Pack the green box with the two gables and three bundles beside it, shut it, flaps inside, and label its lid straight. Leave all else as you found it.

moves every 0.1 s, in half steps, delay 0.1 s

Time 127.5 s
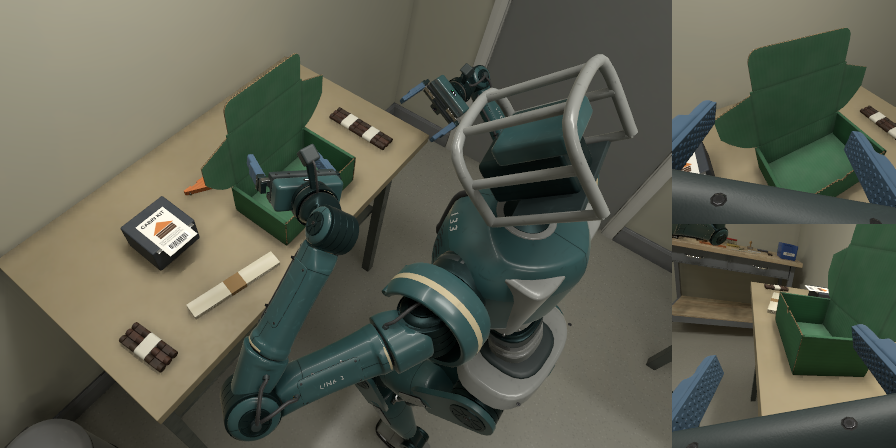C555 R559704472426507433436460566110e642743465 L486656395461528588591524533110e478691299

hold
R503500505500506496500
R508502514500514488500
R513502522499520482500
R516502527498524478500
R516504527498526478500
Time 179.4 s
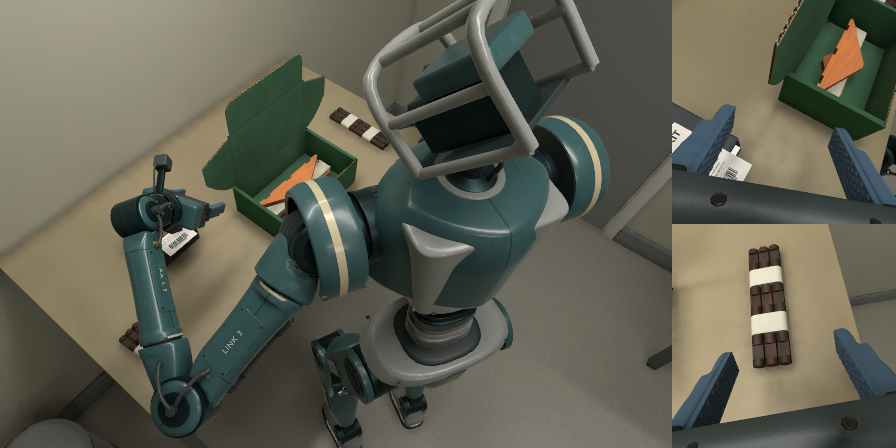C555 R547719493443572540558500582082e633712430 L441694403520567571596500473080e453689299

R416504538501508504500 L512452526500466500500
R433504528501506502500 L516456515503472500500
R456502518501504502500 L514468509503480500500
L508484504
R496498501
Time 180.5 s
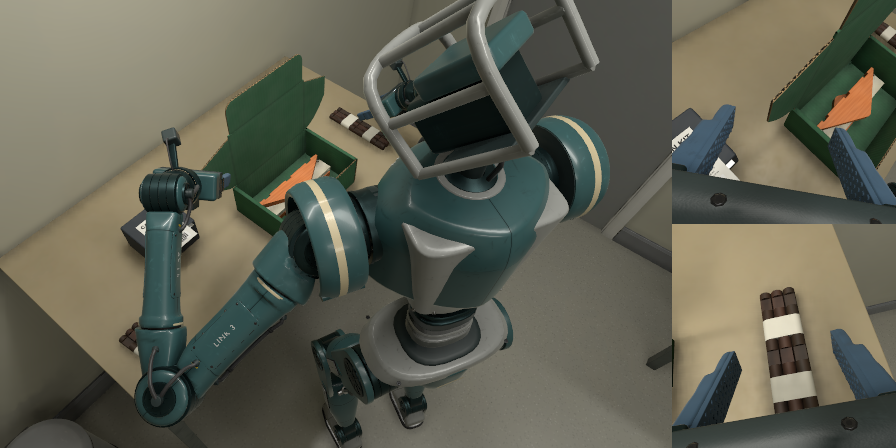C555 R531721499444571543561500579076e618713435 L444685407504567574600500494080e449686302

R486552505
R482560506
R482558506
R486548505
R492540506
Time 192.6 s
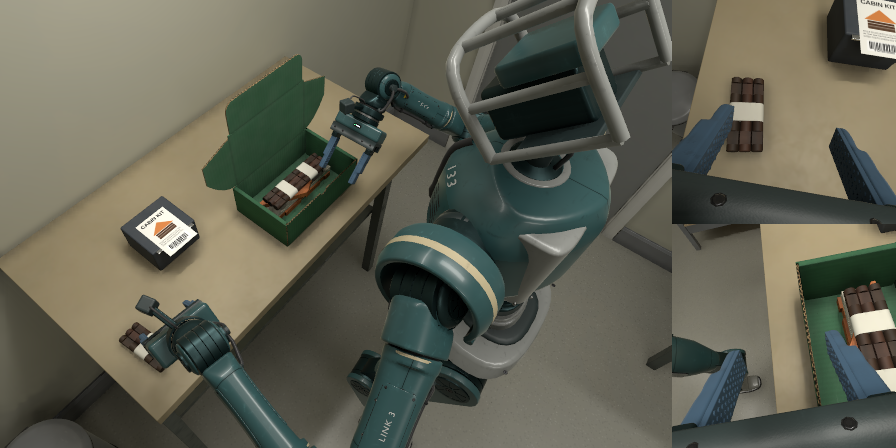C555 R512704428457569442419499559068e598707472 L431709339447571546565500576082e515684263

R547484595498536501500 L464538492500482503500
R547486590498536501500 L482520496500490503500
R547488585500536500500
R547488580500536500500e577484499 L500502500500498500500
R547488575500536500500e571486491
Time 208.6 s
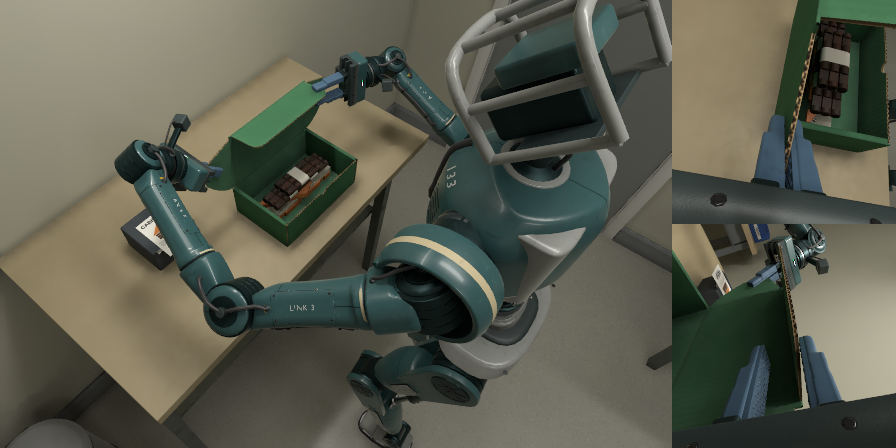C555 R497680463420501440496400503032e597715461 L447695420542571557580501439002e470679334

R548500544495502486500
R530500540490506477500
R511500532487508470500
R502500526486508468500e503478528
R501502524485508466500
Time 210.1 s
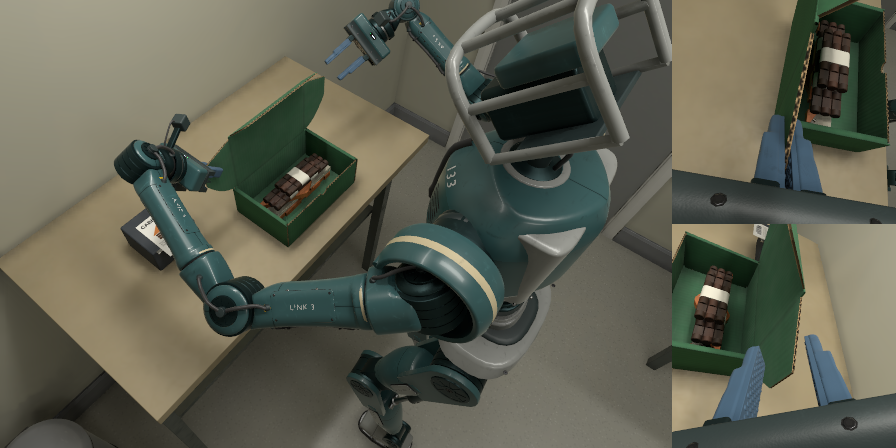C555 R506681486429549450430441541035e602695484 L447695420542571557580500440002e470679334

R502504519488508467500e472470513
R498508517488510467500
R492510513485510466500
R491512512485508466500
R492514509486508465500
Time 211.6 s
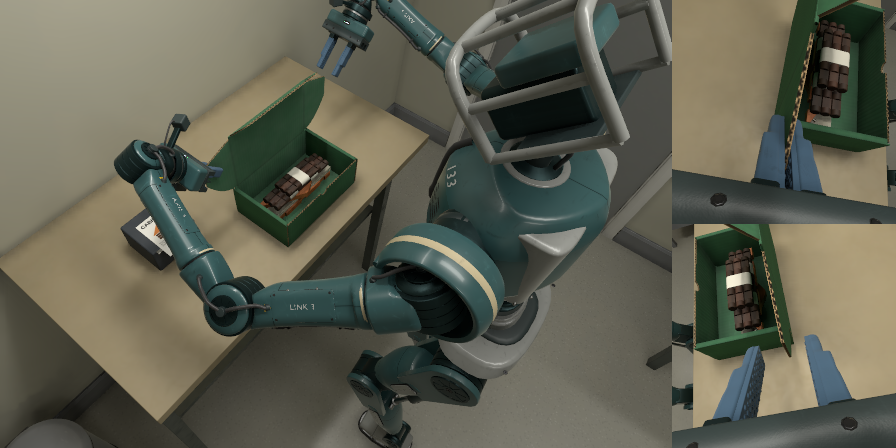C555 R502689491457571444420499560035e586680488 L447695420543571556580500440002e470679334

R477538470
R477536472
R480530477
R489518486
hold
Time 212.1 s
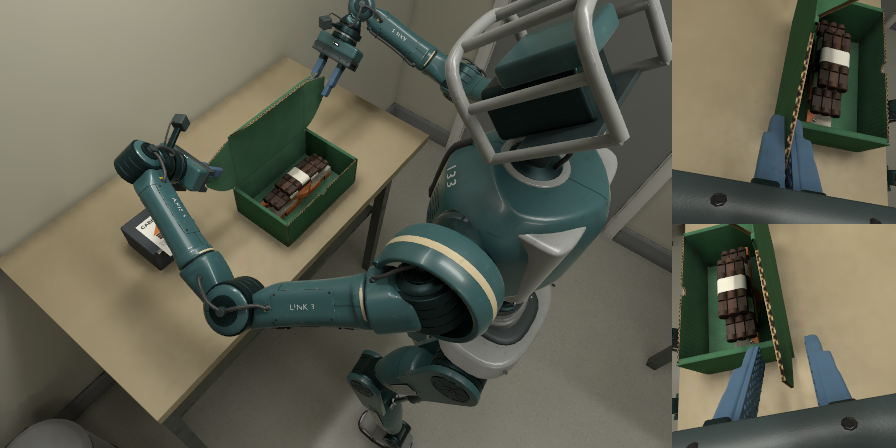C555 R497697484457571444420498560035e585685485 L447695420543571556580500439002e470679334

hold
R501498502500500500464
hold
R500500500
hold
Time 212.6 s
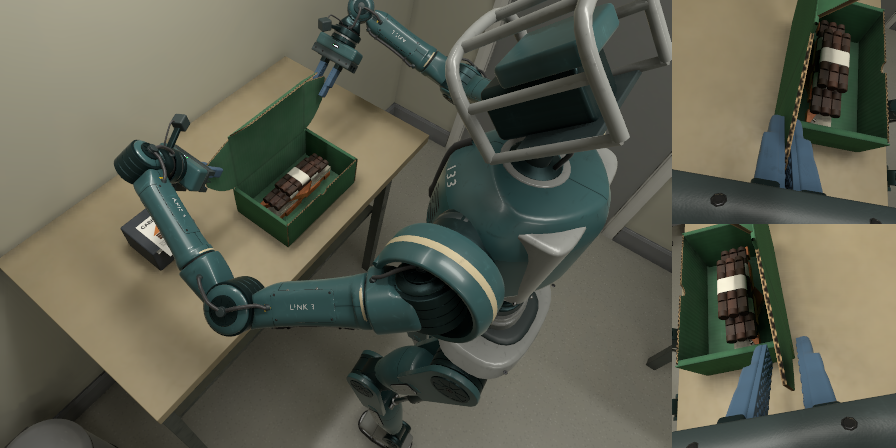C555 R497697484457571444420498560018e584685485 L447695420543571556580500439002e470679334

hold
hold
hold
hold
R503500498501512502500 L505500496500488500500e506518485
R507500492501526502500e532530496 L511500494500476500500
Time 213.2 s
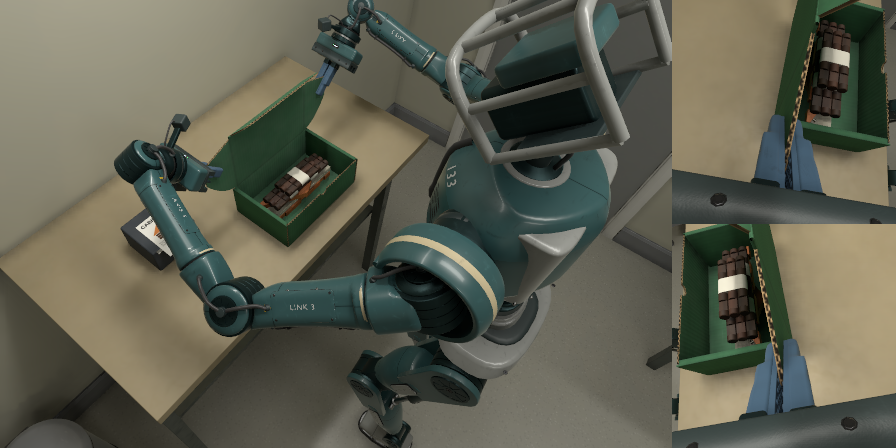C555 R497697484455571445422499562002e586686485 L447695420540571558582501442002e470680333

R510500490501534502500 L516500491501468502500
R509500488500536500500 L518500491500464500500
R509500488500536500500 L517500492500462500500
R509500488500536500500 L516500495500464500500
R508500487499538498500 L516500498499464498500
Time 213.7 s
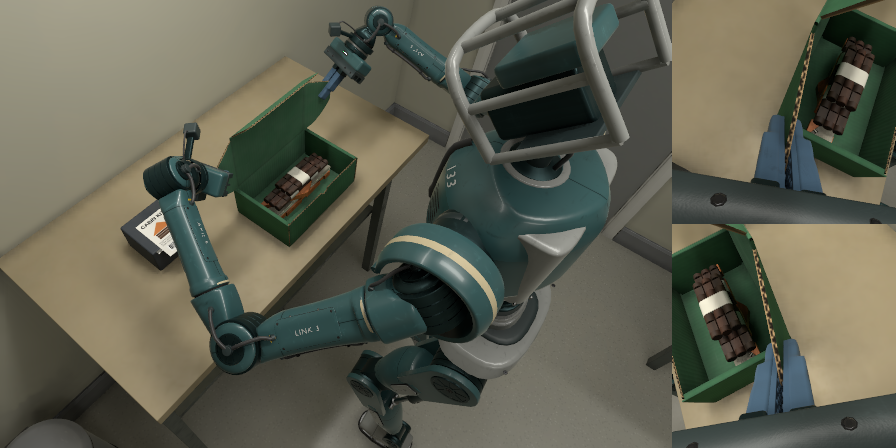C555 R499697481440570461444498583002e595692484 L450695418521570568595502469002e473686321

R506500485499538498500 L516500498499462498500
R505500484500536500500 L516500498500462500500
R504500485500536500500 L517500500500462500500
R504500485499536498500 L517500502500464500500
R501500484499538498500e500518487 L515500504499464498500
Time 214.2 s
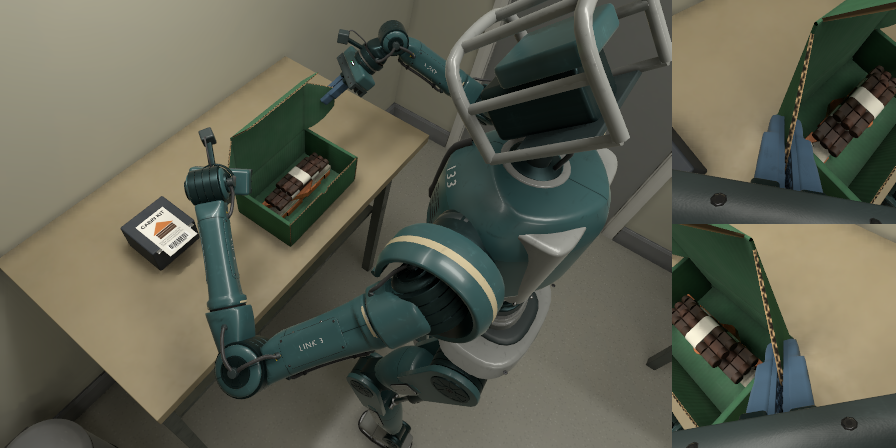C555 R501697478430570484476499597002e603697482 L455695417497570571600501504002e476689313

R500502483499536498500e492520483 L515500504500464500500
R500502483500536500500 L515500504500464500500
R500502483499536498500 L515498506500462500500
R498502484499536498500 L514498509499464498500
R495502484499536498500 L513498510500464500500
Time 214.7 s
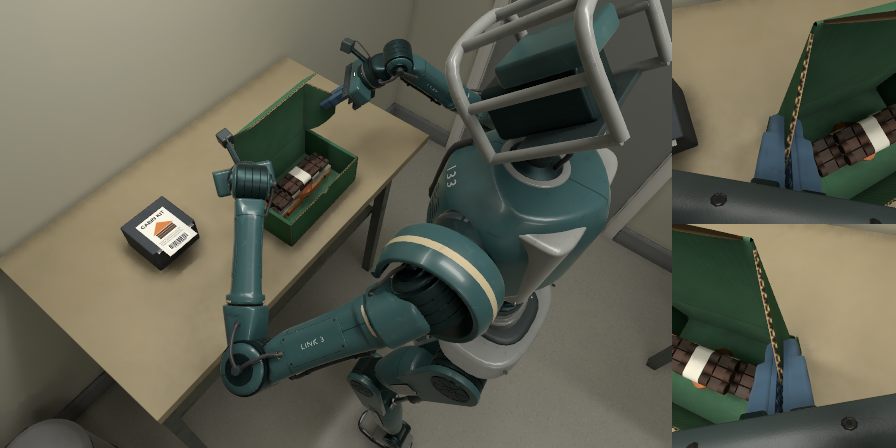C555 R501697474429570508511500599002e602701478 L459695418473570566592500538002e478692314

R494502485499536498500 L513498510500464500500
R494502485499536498500 L513498510500464500500
R494502485499534498500e462492499 L514498512500464500500
R491502484499536498500e462476513 L512498513500464500500e494496552
R491502484499536498500e458468514 L511498514500464500500e484474549
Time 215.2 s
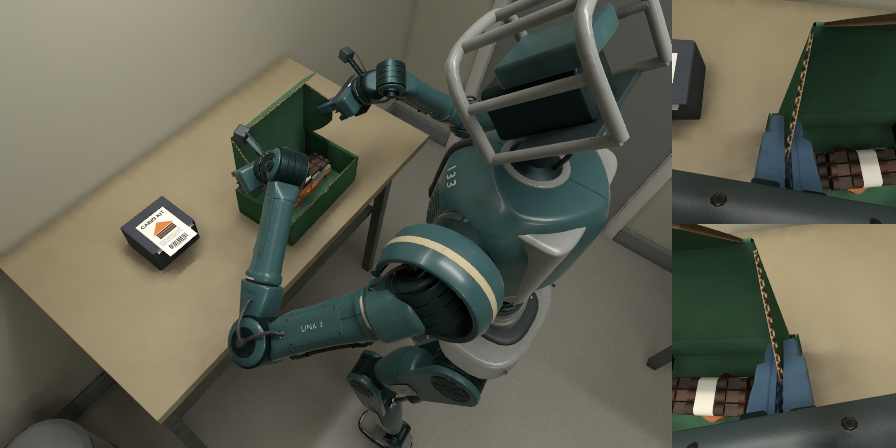C555 R500697470436570532545500589002e593703475 L462695420452570552573500568002e479695326

R489504486499536498500e453466510 L511500514500464500500e482464549
R489504486499534498500e452468506 L511500514500464500500e483464550
R489504488499530498500e454466505 L508498514500468500500e486466551
R491504492499522498500e463466508 L507498512497476500500e489468538
R498504497499502498500e496466521 L501498504498498501500e484468502
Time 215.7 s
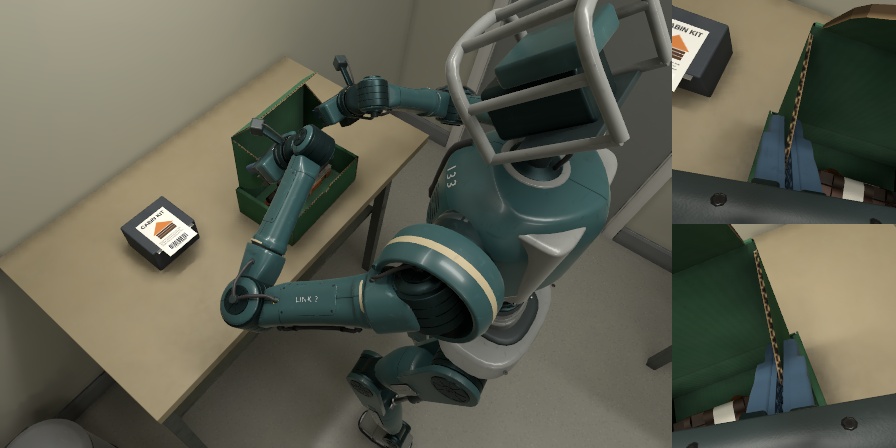C555 R498697467451570552573500569002e579693478 L464695423437571532546500589002e474686341

R502502503499480498536e530466537 L498500497500520500536e478466461
R505502506499466498500e550460547 L495500494499534498500e474458439
R506502508500462497500e558462544 L494498492497538500500e478462434
R506500508499462498500 L494498492498538501500e489476436
R508500507500462500500 L494500492501538502500e497486440
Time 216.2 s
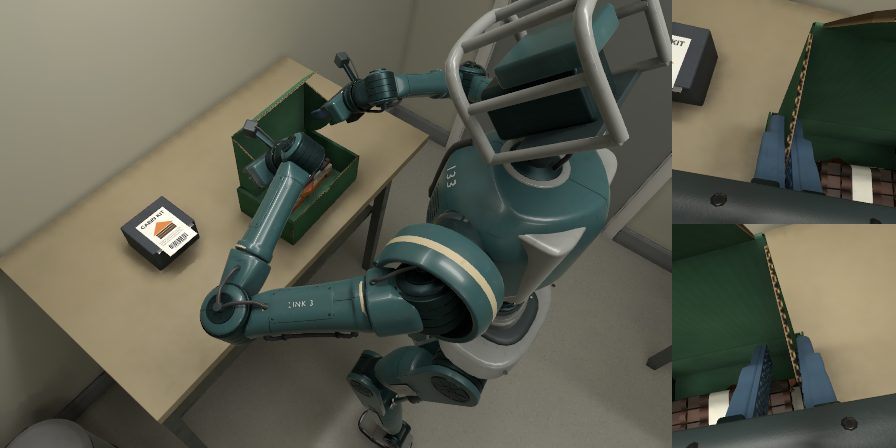C555 R499697468441571539555500584027e588685486 L463695422447571546565500576003e470678330

R509500508500462500500 L493502490500538500500
R511500512500462500500 L492500486500538500500
R511498512500462500500 L491500484500536500500
R515498514500462500500 L491500482500538500500e509494446
R525500516500464500500e563486507 L491502472500538500500
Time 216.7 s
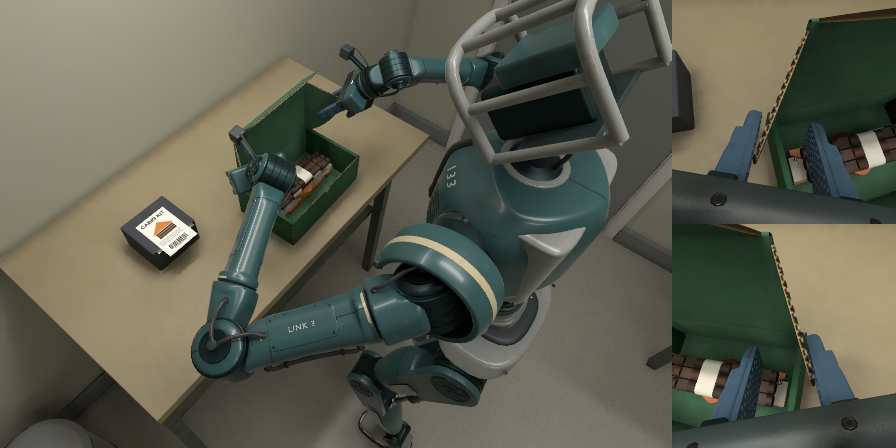C555 R501697471431571516522500598038e604681491 L462695419466571562587500549038e470675314

R536502521500464500500 L490502460499538498500
R546500525500462500500 L487502447499538498500
R552498529500462500511 L487500442500538500511
R539496528500462503500 L484496455503536500500
R520494527498462504500 L478494474506536498500
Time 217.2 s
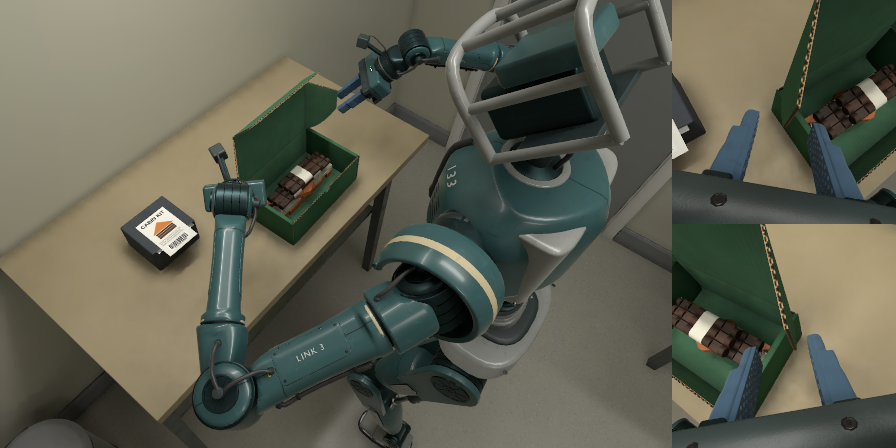C555 R512697477430571491488500599044e622674493 L459695406489571570599500515047e474669296

R500490530496464508500 L474492492509538498500
R489488528494464509500 L470490503510538497500
R485488526496464511500 L470488507510536497500
R485486526496464511500 L470488507510536497500
R485486526494464509500 L470488507510536497500
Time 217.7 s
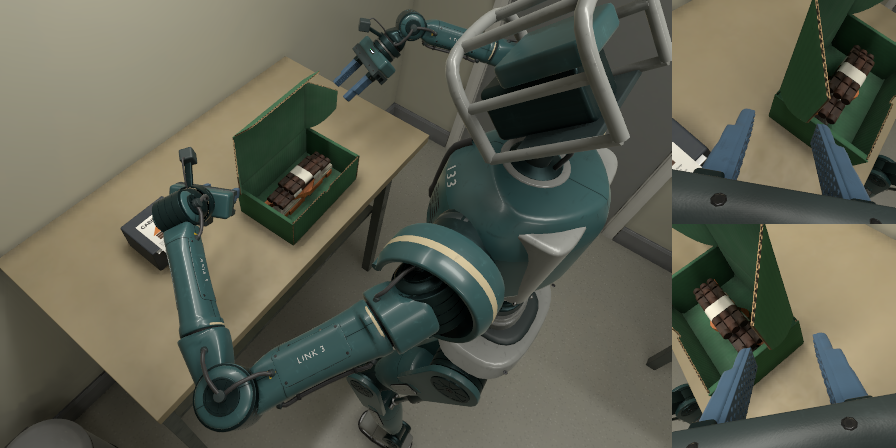C555 R511694485432564465455502589049e623674493 L451692405515564575598498482049e474670296

R485488526494464509500 L470490507510536497500
R485490524496464511500 L473490508510536497500
R484490519496464511500 L478490511510536497500
R482492509496464511500 L488492517510536497500
R478496497494464509500 L497496522510534497500
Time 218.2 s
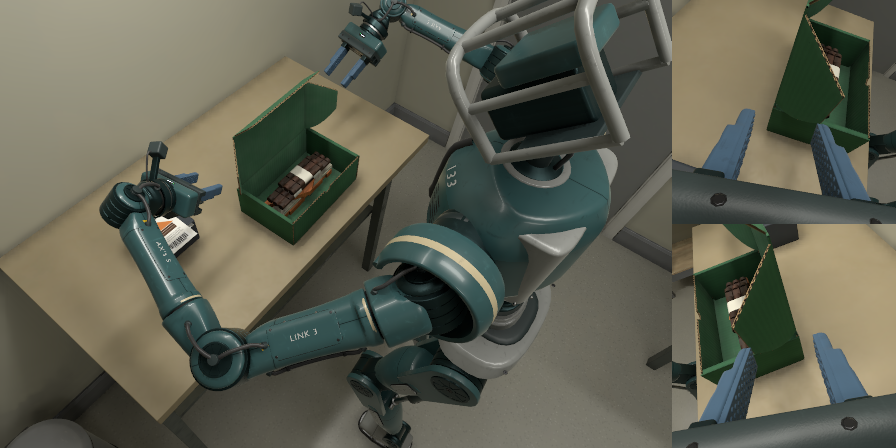C555 R507691491443555440428501569049e608677493 L444689407542556571586499450049e470673310

R478500491496468508500 L500498523510532497500
R482500493498474507500 L502498519509526498500
R489498496498486504500 L503500510504516499500
L501500504
hold
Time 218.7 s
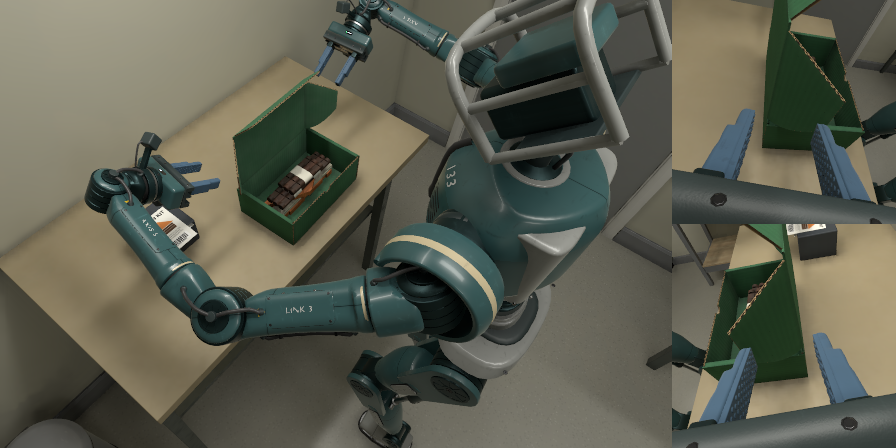C555 R503690489455550426414498551049e592676491 L444688412559550564573502431049e467672327

hold
R489502486500498500500 L515500514500498500500
R476500468501496502500 L532500529501496502500
R466500455501496502500 L542500539501496502500
R467500452501496502507 L544500542501496502507
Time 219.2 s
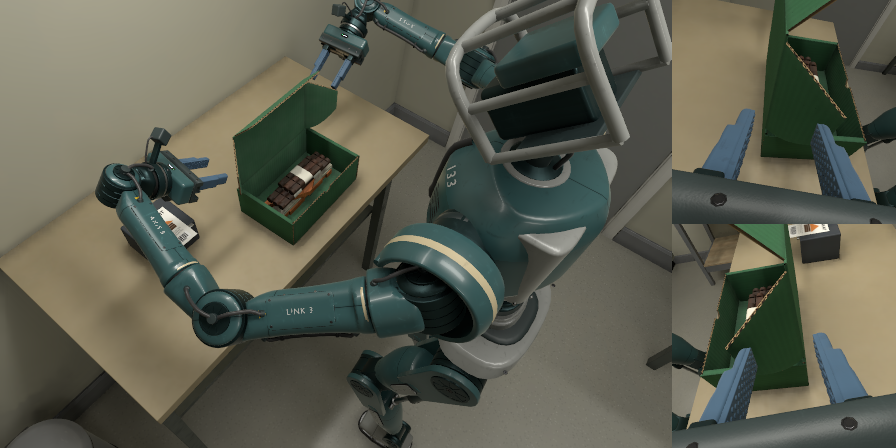C555 R500690485456550426413497550049e590676491 L449688416557550565574503433049e468673326

R470500453 L545500544501496502500
R474500452502498503500 L544500542
R488502454505500506497 L544500535504498505497
R505506456510500513494 L544504525506500508494
R520510463514500519500 L544506505512500516500
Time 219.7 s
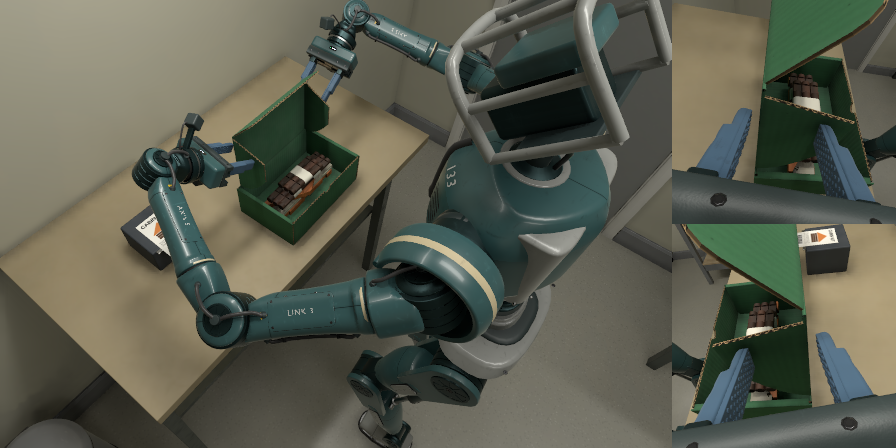C555 R494691472455551426413493548050e588679489 L460688426554551567575506434051e469676327

R529512468519500526500 L543510488518500524500
R532516473519500528500 L540514477522500529500
R532518476520500530500 L538516477522500529500
R529522478522500529500 L533520478522500529500
R527524480522500529500 L530522480523502530500
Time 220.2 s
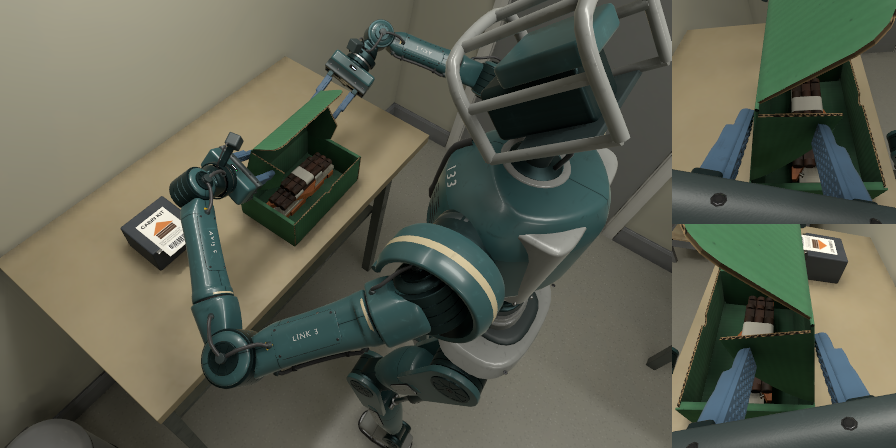C555 R502695464441550436419460544051e608686489 L472692422540550577570537439051e473682310

R526526481520500527500 L528526481521502532500
R522528483520498527500 L527528482520500530500
R521530484522498529500 L525530484522500529500
R519530486520500530500 L522532486522502529500
R516528488516500525500 L518530487518502527500
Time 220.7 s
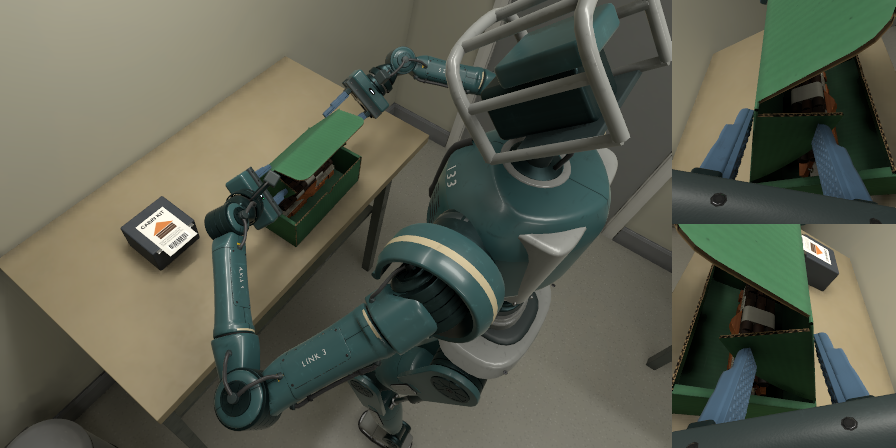C555 R508702460429544444433434534051e620690487 L478699418528544585556565448051e479685299

R513524490514500519500 L514526489515500524500
R506514495508500511500 L508516494510500513500
R502504499504500505500
hold
hold
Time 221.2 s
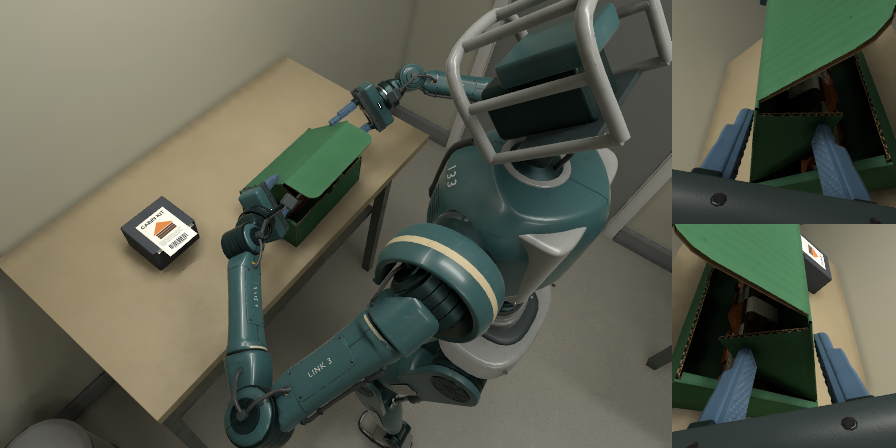C555 R510706458424539448442424528050e627692484 L480703416523539589546577455051e483687293

R512500519
R526498538
R540494553499500498500
R545490554496498495500
R536476538492500483500
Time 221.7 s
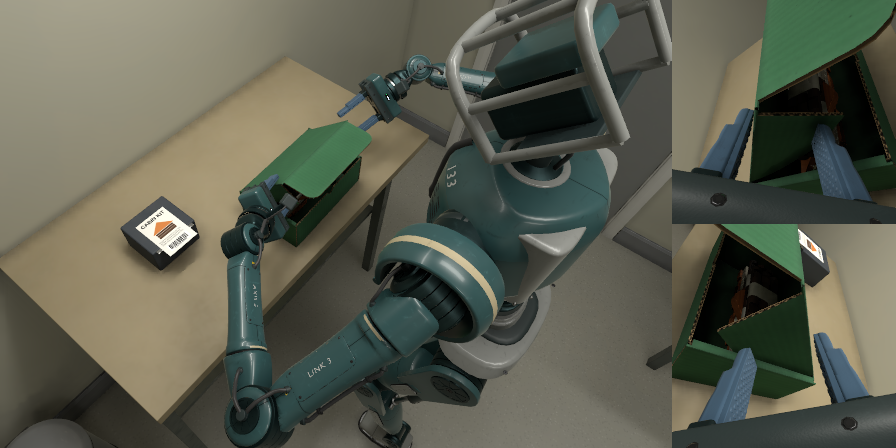C555 R517705467424540448441424528050e632689484 L480703416523539589546576455051e483687293

R522460513487504472500
R512452496485506466500
R510452490484504465500
R509452488484504465500
R506454485482506466540
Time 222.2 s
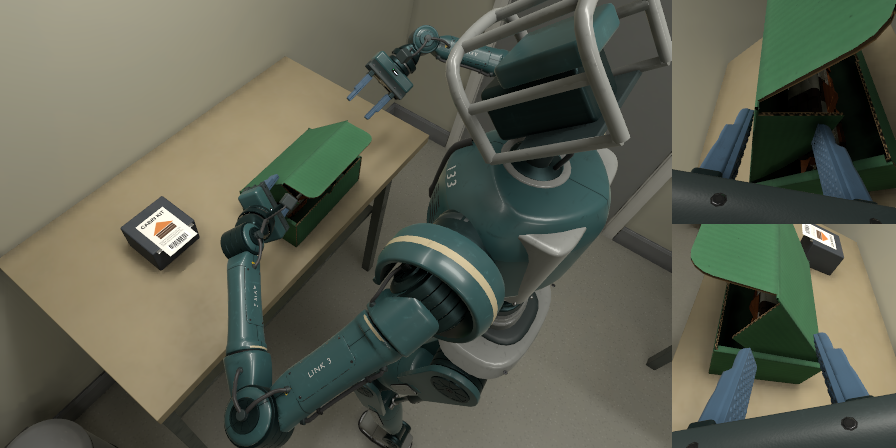C555 R522694469435552444424447538050e632680489 L480703416523539589547576455051e483687293

R502456473482506466500
R494462459483508468500
R479474436487512472500
R466484415489514476500
R459492403489514478500
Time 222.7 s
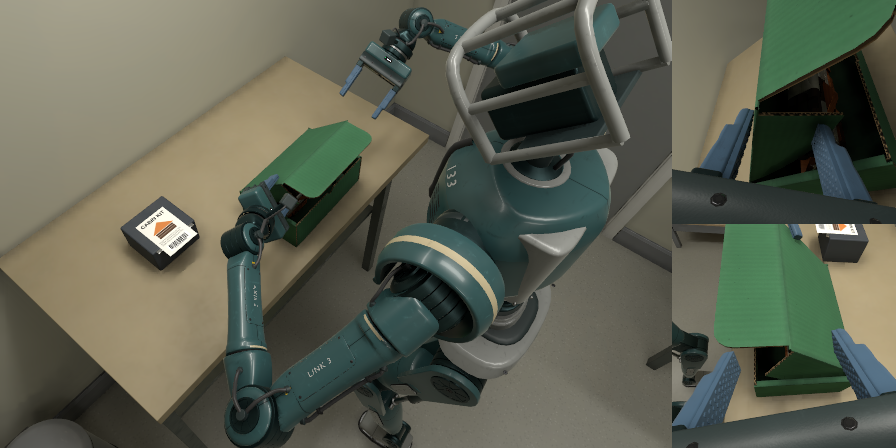C555 R520684457447561442417476550083e622676493 L480703416523539589546576455051e483687293

R459494398489516478500
R459496398490518480500
R460498397491520482500
R465504396492524486500
R471508399493528490500
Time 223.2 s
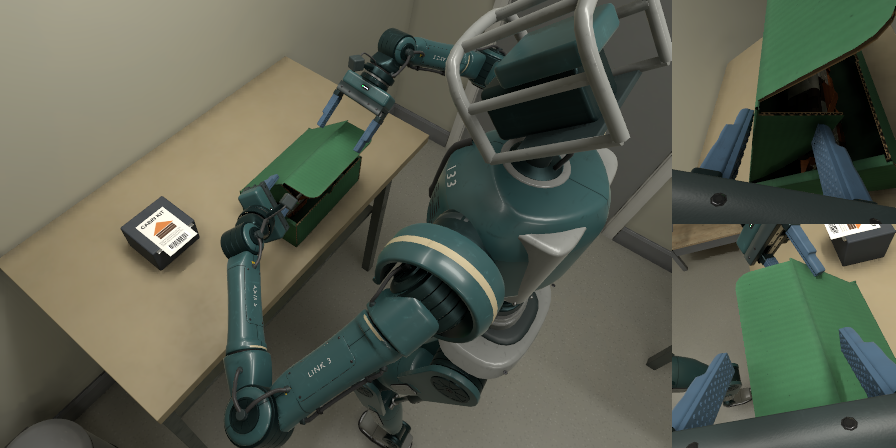C555 R509683430450567445424496565090e600678492 L480703416523539589547576455051e483687293

R477514397495532494500
R482518403498534497500
R488520421498528501500
R493522440498522501500
R498528464500514500500
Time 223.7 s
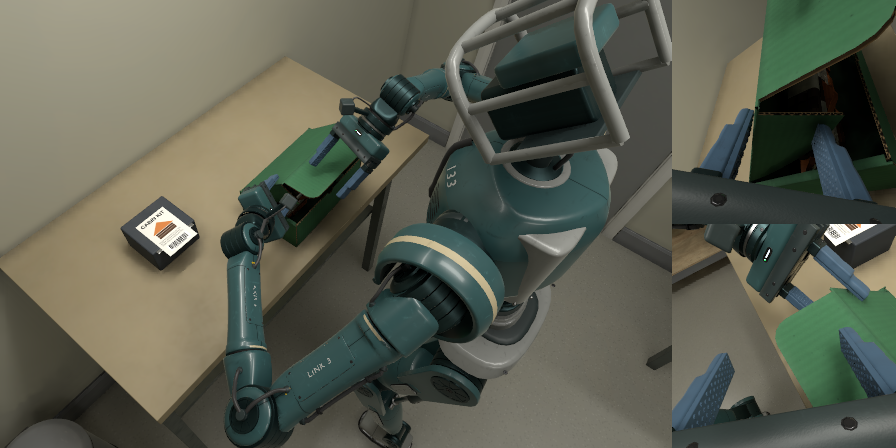C555 R504687405438567458444500583090e580682485 L480703416523539589547576455051e483687293

R501532482500506500500
R504534492
R505532494
R502522496
L501498502
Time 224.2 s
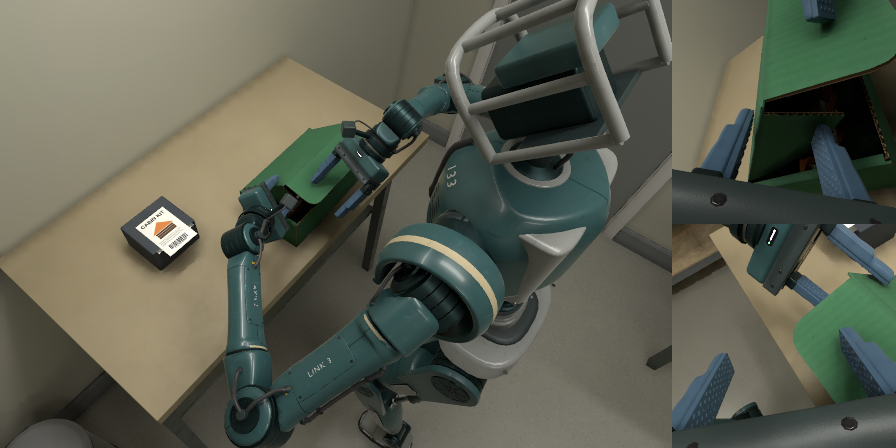C555 R505695401436567461448500585090e579688480 L480703416523539589546576454051e483687293

hold
hold
R497502500 L487498482
R496504501 L474498462500498500460
L459502448498498497460
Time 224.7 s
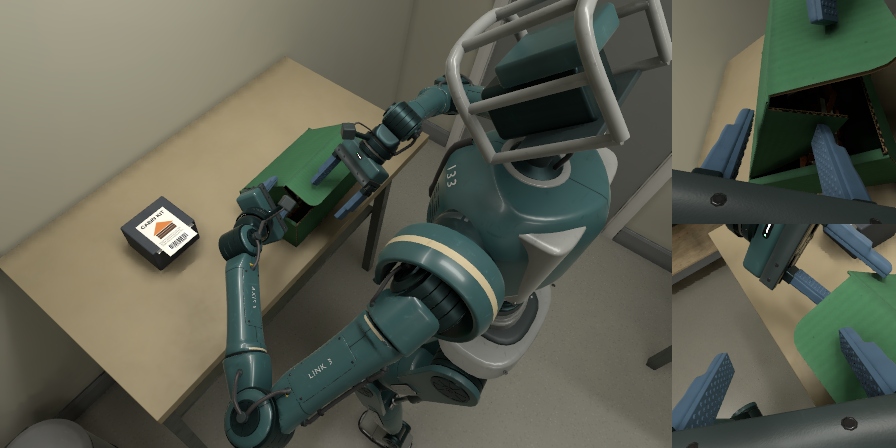C555 R504696401436567461448500585090e579688480 L478703412522539589547576455050e484685290

L452508453492498493460
L450520480484498485460
L453528510476500478500
L455532526471500474500
L459530528471500474500
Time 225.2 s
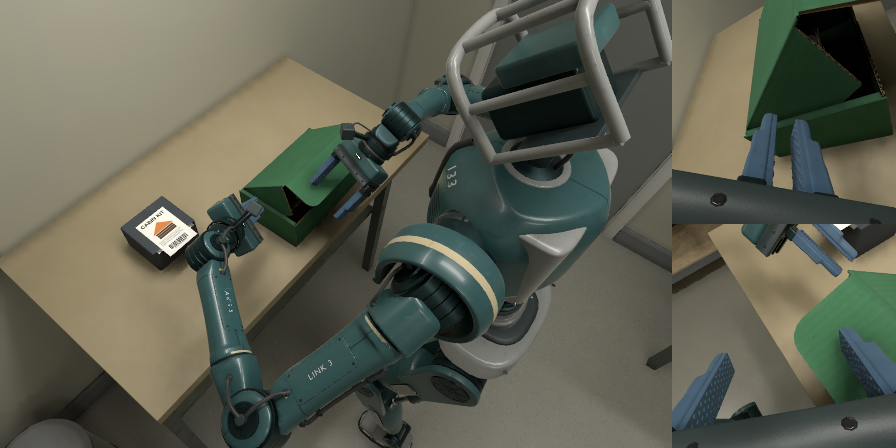C555 R504696401436567461448500585090e579688480 L466707408528548584556563446009e482684291

R499504498 L459530528471500474500
L456532528471500474500
L458532527472500476500
L458530527472500476500
L458528527472498476500
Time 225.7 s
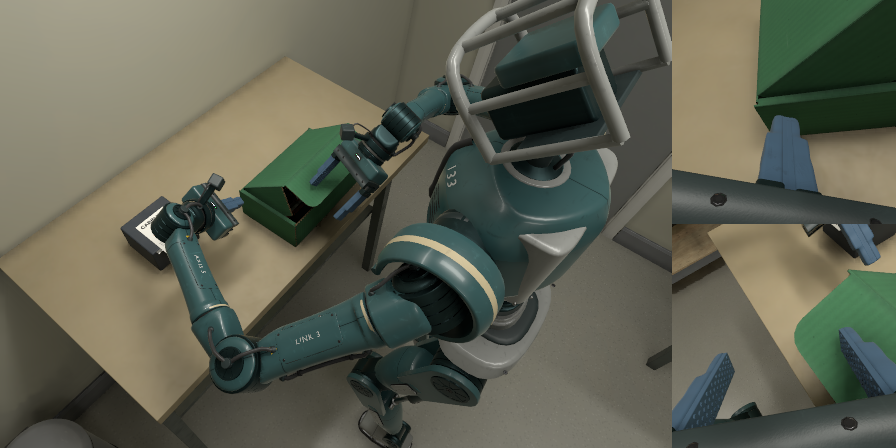C555 R504696401436567461448500585090e579689480 L455715416541559569567532433000e475686312

L459528528472498476500
L469530536473500478500
L486530548476500481500
R498504501 L518526564484498489500
L545522576
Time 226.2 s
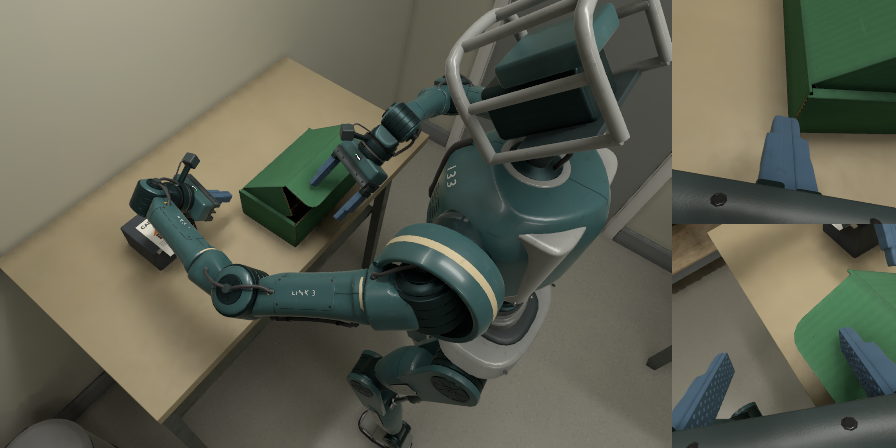C555 R504696401436567461448500585090e579689480 L449723426555564554570501429000e472681341

L550518570
L544514555
R497510500 L533510528
R494518502 L524504505
R490524507 L511500494
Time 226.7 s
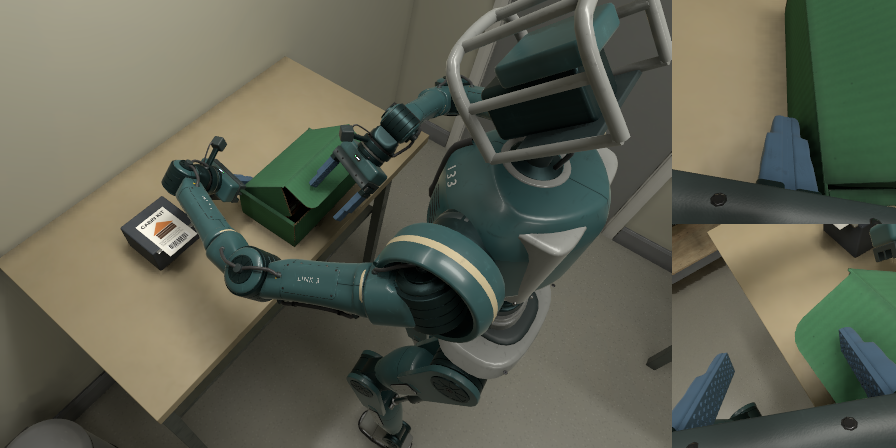C555 R504698401437567461447500585090e579689480 L460726440554564554571500429000e475683351

R486524511 L505500496
R482524516
R482524519
R484526522
R490528523 L503502498500502500500
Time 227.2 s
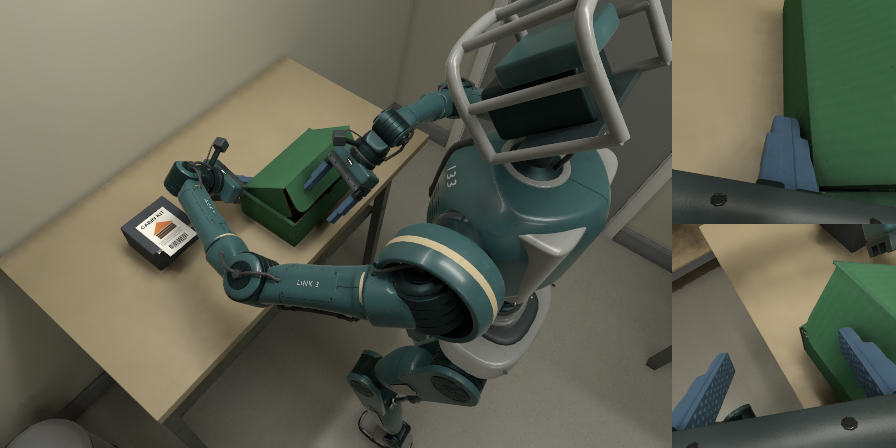C555 R501704404437567460447500585089e582691480 L461726439554564554571500430000e475684349

R491530522
R494534519 L503502498
R498536514
R500538510
R499538506 L503502498
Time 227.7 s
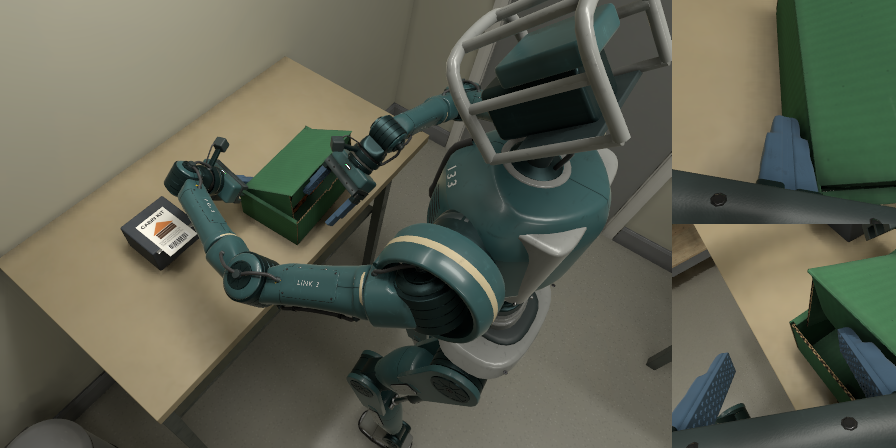C555 R500711407437566460446500584089e586693481 L461726439554564554571500429000e475684349

R503534500
R504532499
R505528496e507506500
R503518498e503502500
R500508500
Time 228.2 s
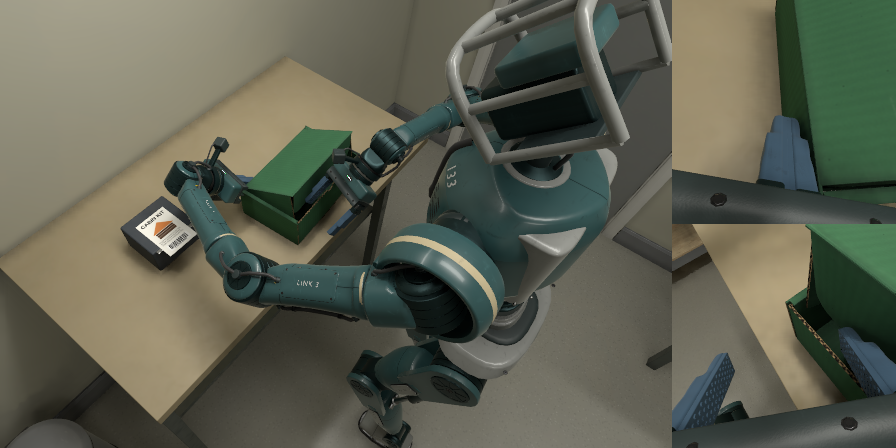C555 R502719406437567461447500585090e590697479 L461726439554564554571500429000e475684348

hold
hold
L492486493
L485468486500498500500
L480450483500494500500
L482446483500492500500
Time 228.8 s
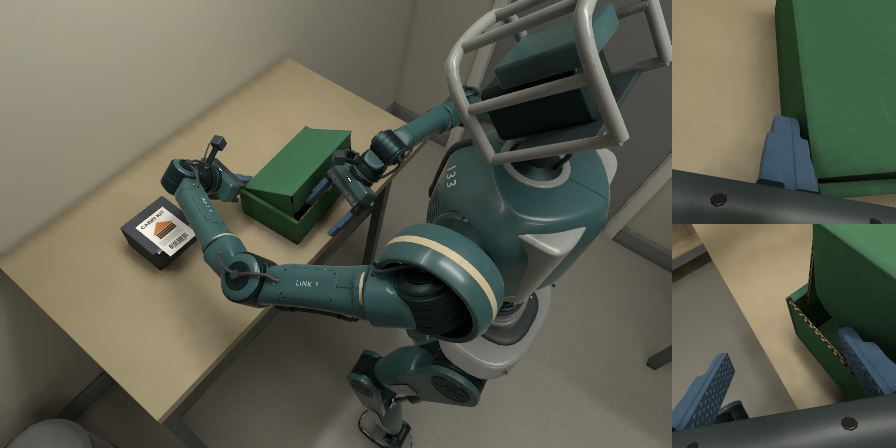C555 R502720406437567461447500585090e590697479 L459723438554564554571500430000e474683347

L500446487497482502500
L522450489495472504500
L537454490494468505500
L543458490492468503500
L555460483494470502500
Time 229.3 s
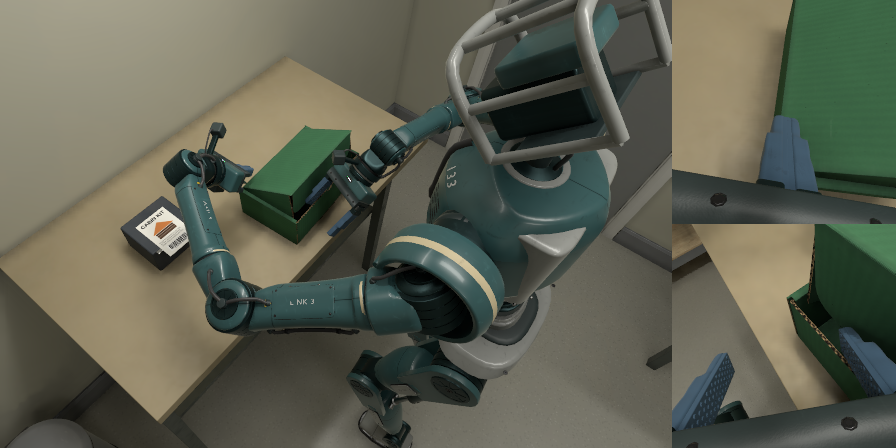C555 R502719406437567461447500585090e590697479 L461709434540568561583500445000e470680332

L565462473497474502500
L571474464498484501500
L566488461
R502498499 L550506470e504496462
R505496496 L533522480
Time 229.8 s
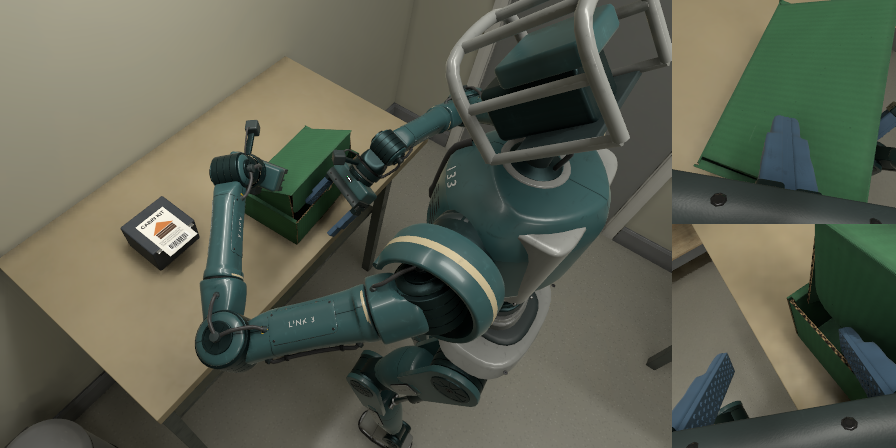C555 R502719406437567461447500585090e590697479 L478701426527571565592501462000e470677317

R506494495 L520530487
R506494495 L519534488
R503494498 L512526493
hold
hold
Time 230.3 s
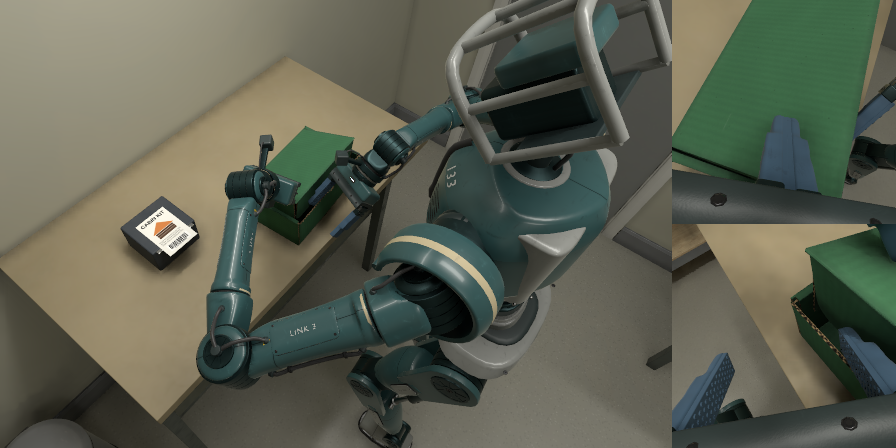C555 R504719405437567461447501585090e590697479 L483706423527570566592501462000e471678312

hold
R502488499
R508482497
R518484494
R527492492 L503508498
